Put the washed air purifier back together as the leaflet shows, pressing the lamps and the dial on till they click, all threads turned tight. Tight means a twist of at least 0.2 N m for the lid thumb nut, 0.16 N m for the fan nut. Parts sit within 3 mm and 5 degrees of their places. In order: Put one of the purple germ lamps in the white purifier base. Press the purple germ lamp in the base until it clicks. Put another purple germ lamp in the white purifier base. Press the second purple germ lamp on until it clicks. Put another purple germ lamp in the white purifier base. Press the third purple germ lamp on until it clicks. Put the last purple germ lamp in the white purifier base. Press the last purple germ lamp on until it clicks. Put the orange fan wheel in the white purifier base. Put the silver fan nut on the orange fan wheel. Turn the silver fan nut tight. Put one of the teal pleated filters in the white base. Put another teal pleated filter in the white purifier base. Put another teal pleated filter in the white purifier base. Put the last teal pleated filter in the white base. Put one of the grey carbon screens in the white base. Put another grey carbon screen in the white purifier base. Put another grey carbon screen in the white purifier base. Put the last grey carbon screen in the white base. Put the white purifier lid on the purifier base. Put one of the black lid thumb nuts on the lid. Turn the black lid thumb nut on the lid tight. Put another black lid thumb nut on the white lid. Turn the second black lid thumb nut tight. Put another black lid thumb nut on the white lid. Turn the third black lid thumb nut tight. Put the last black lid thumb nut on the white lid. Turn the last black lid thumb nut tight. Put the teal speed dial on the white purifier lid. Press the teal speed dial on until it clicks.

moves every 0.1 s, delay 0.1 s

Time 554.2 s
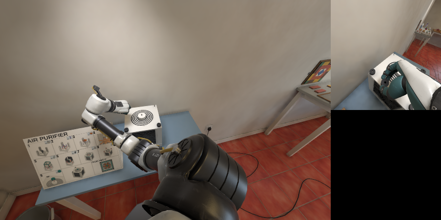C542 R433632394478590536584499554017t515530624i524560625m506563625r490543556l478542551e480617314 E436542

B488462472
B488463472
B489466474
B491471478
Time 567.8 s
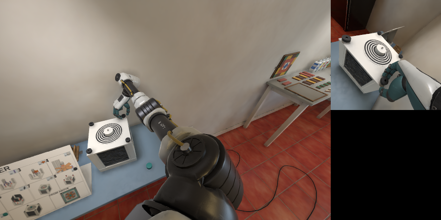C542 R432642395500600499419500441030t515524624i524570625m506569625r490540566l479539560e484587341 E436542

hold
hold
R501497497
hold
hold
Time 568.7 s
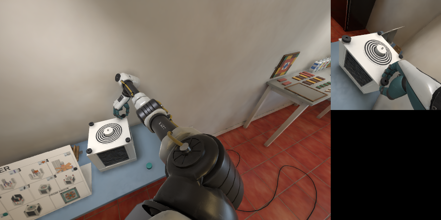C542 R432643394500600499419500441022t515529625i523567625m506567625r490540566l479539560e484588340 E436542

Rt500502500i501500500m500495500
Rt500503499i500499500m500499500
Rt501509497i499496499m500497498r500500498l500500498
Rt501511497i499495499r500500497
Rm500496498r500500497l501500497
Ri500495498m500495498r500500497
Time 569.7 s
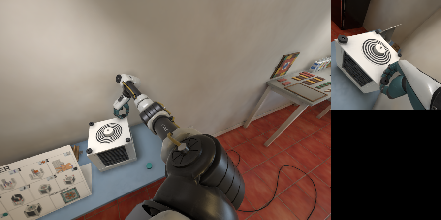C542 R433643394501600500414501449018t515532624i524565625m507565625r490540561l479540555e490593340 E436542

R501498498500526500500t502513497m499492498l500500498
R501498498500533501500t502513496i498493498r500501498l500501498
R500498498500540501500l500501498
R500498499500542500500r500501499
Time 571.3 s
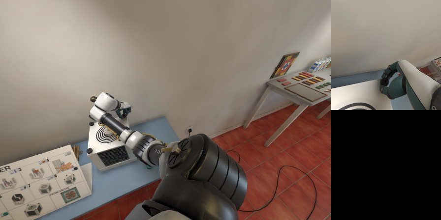C542 R432643394498600499542501591018t515530625i524563625m506563625r490543556l478542551e479614317 E436542

R503497500501517498500
hold
hold
R503497499500492500500t502511497i500498499m500496498
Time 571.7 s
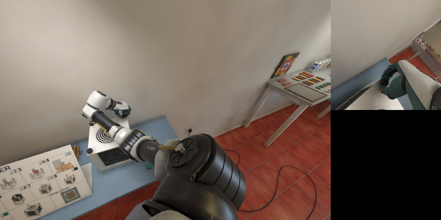C542 R433643394500600500569500572018t514530624i524563625m506564625r490543556l478542551e471607317 E436542

R503497498499485500500t500503500i500499500m500499500
R502497498499482500500t499499500i500501500m500501500
R501497497500481500500t498497500i500503500m500504500
R500497495500481500500t499494499i500505500m500506500
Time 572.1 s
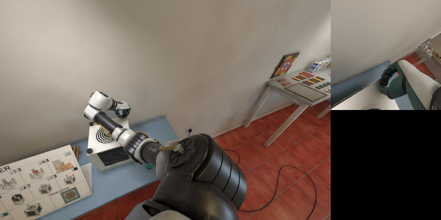C542 R433642394499600500556500583020t515529625i524564625m506564625r490543556l478542551e475611316 E436542

R499498495500482500500t500483499i500519500m500517500r500500503l500500503
R499498495500482500500t501478500i500529499m500522500r500499504l501498505
R500498495500482500500i499520499m500517500r500498507l500499503
R501498495500482500500i499506500r500499504l501498505
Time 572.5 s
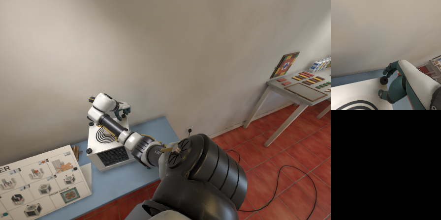C542 R432642392500600500531500595053t514514624i524583626m507581625r490543559l478541554e481616315 E436542

R502498495500482500500r500500503
R503498495500482500500r500500502
R503498495500482500500r500500502l500500502
R503497496500483500500
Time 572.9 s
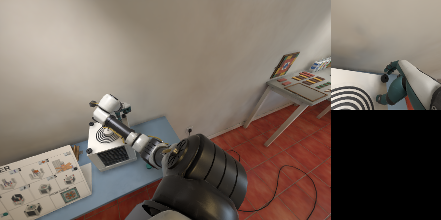C542 R432642391500600500504500600070t515504625i523590625m507589625r490541564l479539558e489620316 E436542

R502497495500484500500r500499501
R503498492500490500500r500499501
R505499490
R510498494
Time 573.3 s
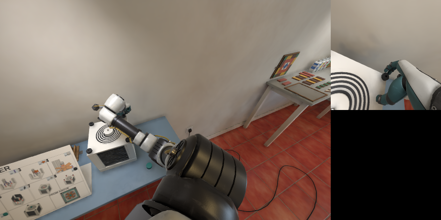C542 R433642389500600500482500598070t515504625i523590626m507589625r490541565l478539560e497621317 E436542

R515498498i500498500
R516498494500500500500
R514499487i499494500
R507499482i499493500
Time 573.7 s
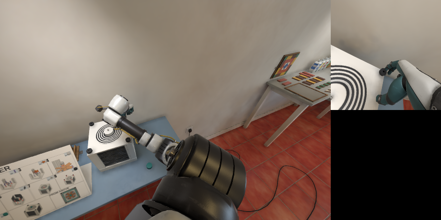C542 R439642387500600500482500598072t515504625i524594625m507589625r490540566l479539560e504622317 E436542

R498498480i500492501
R488498484
R481499490
R478499495i500502500
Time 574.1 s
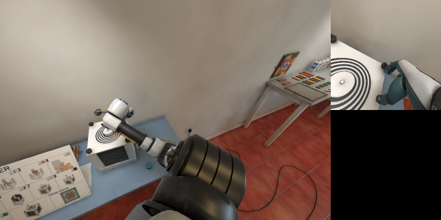C542 R438642380500600500482500598068t515504625i523586626m507589625r490540566l479539560e503625314 E436542

R479499498
R482500505i500503500
R487501513m502507501
R495501518m501509501
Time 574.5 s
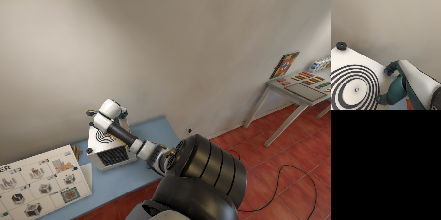C542 R430641380500600500482500598066t515504625i523588626m506582625r490540566l479539560e493624311 E436542

R504502519m500512501
R514501514m499511501
R522499508m498508500
R523498502m498502500
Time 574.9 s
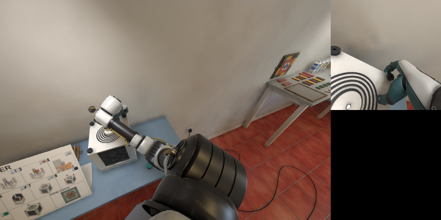C542 R431642387500600500481500598071t515504625i523589626m508593626r490540566l479539560e495622315 E436542

R520497499m499497500
R516497494i499497500m500495500
R512498487i499495500m500495500
R505499482i499494500
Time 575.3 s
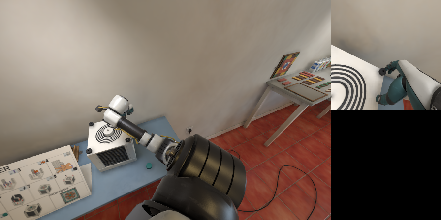C542 R438642387500600500482500598073t515504625i524593625m506592626r490540566l479539560e504622317 E436542

R498499481i500494500
R488498485i501494500
R481498490
R478499494i501501500
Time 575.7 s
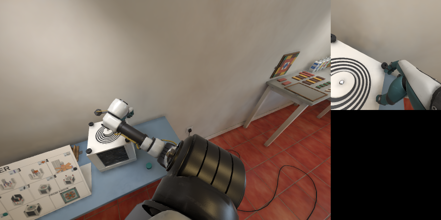C542 R438642380500600500482500598069t515504625i523586625m506590626r490540566l479539560e503625313 E436542

R479500498i500503500
R482500505m502503500
R487501513m502506500
R495502518m502509500
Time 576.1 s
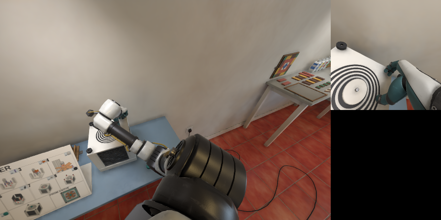C542 R430641380500600500482500598066t515504625i523588625m505582625r490540566l479539560e493624311 E436542

R504502519m501512501
R514500515m500512501
R522499509m498509501
R524498503m497502500
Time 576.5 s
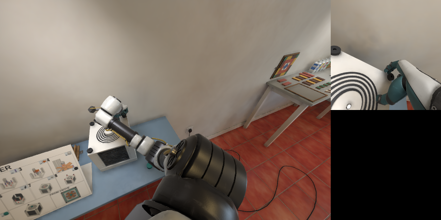C542 R431642387500600500482500598071t515505625i523588625m509593625r490540566l479539560e495622315 E436542

R520497499m499497500
R516498493m499495500
R512498487m500495500
R505498482i500495501
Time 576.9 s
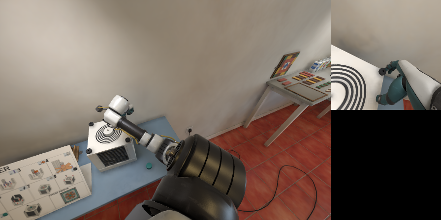C542 R438642387500600500482500598072t515504625i524592625m506592625r490540566l479539560e504622317 E436542

R498498481
R488499485i501496501
R481499491i501498500
R478499495i500501500
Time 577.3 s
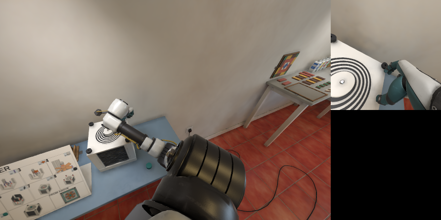C542 R438642380500600500482500598069t515504625i523587626m506589625r490540566l479539560e503625313 E436542

R479499498
R481500505i500502500
R486501513m502507501
R495502518m502509501
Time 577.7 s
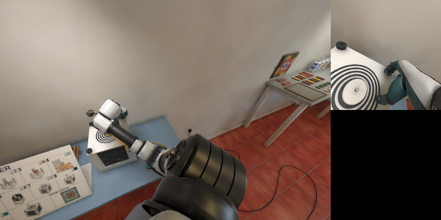C542 R430642380500600500483500598065t515504625i523588626m505582625r490540566l479539560e493624311 E436542

R505502519m501512501
R514500517m500511501
R519498513m498507500
R513497505m498500500
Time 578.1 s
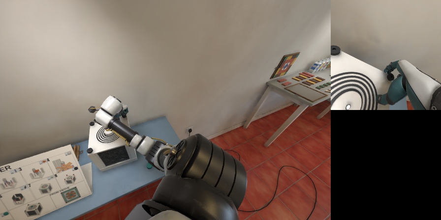C542 R431643387500600500482500598071t515505625i523588626m508593626r490540566l479539560e495622315 E436542

Rm499496500
R500498498m499495500
hold
R500499499
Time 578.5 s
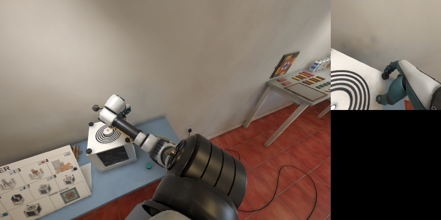C542 R433642388500600500482500598070t515504625i523588626m506591626r490540566l479539560e497621317 E436542

hold
R501499500
R501499501
hold
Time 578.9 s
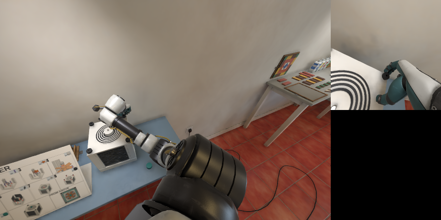C542 R433643389500600500482500598069t515504625i523588626m506589626r490540566l479539560e497621317 E436542

hold
hold
R500498500500492500500t500504500i500497500m500495500
R500497502501485500500
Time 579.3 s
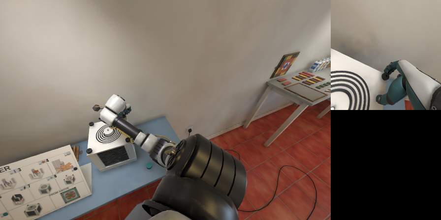C542 R433643389500600500481500598069t515505625i523588626m506589626r490540566l479539560e497621317 E436542

R501497503501482501500m500495500
R501497504500481501500t500504500i500497500m500495500
R501498503500481500500i500497500m500495500
R500498503500482500500t500503500i500497500m500495500
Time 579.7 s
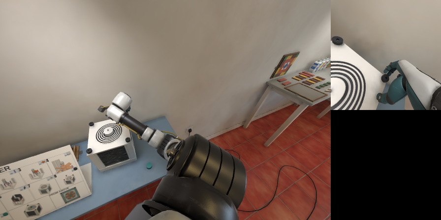C542 R433642391500600500455500589059t515509625i523584626m506582626r490540566l479539560e504619321 E436542

R499498503500482500500t500504500i500496500m500495500
R499499503500482500500t500504500i500496500m500494500
R498499502500481501500t500504500i500496500m500494500
R498498502500481501500t500504500i500495500m500494500
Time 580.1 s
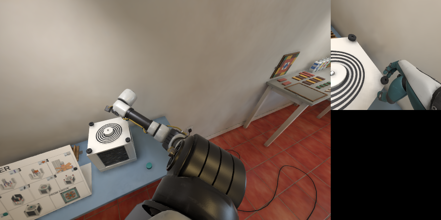C542 R433643393500600500432500573049t515514625i523580626m506575626r490540566l479539560e510616326 E436542

R498498502500482500500t500504500i500495500m500494500
R497498502500482500500t500504500i500494500m500494500
R498498500500482500500t500505500i500494500m500494500
R499498499500483500500t500505500i500493500m500494500
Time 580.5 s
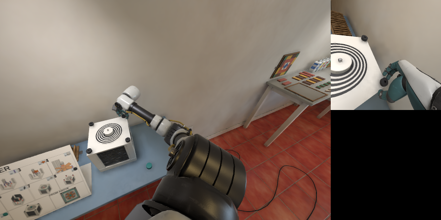C542 R432643394500600500414500552037t515518625i523573626m506568626r490540566l479539560e512612330 E436542

R500497499500489501500t500505500i500493500m500494500
Rt500505500i500493500m500494500
R501498498500500500500t500506500i500493500m500494500
Rt500506499i500493499m500499499
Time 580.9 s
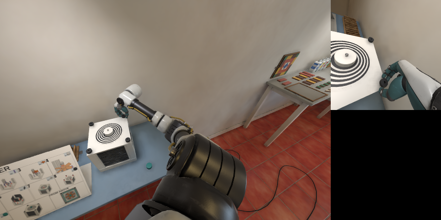C542 R432642394499600500408499540024t515524625i523565626m506562626r490540566l479539560e513609333 E436542

R501499498t500506500i500498500
Rt500501499i500497499m500496498
Rt500506498i499494498m500493498l500500499
Rt501511497i499491497m500491497r500500497l501500497
R501498498500501500500t502517495i498489496m500488495
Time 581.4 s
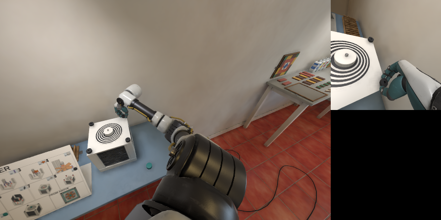C542 R432642394499600500408500540018t515528624i524562626m506561626r490540566l478539559e513609332 E436542

R501498498500506500500t503526491i497485495m499485493r500500497
R501498498500512500500t503528489i497484494m499484492r500500497l501500498
R501498498500519500500t503528489l500500498
R501498498500525500500r500500497l500500498
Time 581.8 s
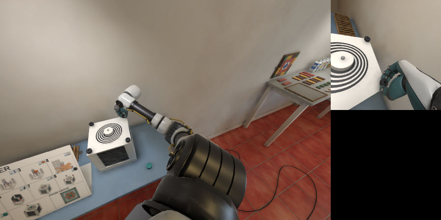C542 R432642394499600500414500551015t515530624i524561625m505559626r490540561l479539556e513611331 E436542

R501498498500528499500i497484494r500500497l500500498
R501498498500528499500l500501498
R500498498500528500500
R500498498500529500500r500501498l500501498
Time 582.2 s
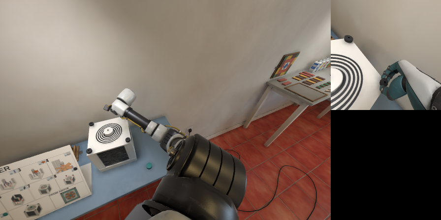C542 R432642394499600500441500581015t515530624i524561626m505559626r490540558l479540553e508616326 E436542

R501498498500529499500
R500498498500528499500
R500498498500528499500m500485493r499501499l500501499
R500498498500528500500
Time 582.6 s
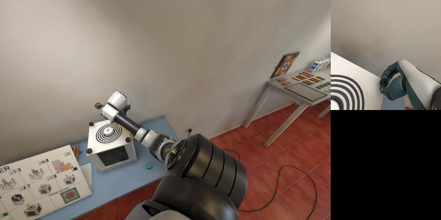C542 R432643394500600500480500598015t515530624i524561625m505559626r490541557l478541552e497619320 E436542

R500498498500528500500
R500498498500528499500r500502499
R500498498500528499500
R500498498500526500500
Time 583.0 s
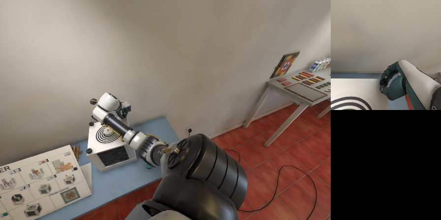C542 R432643394500600500522500598015t515530624i524561625m505559626r490543556l478542551e485617317 E436542

R500498498500516500500
hold
R500498498500501500500
hold
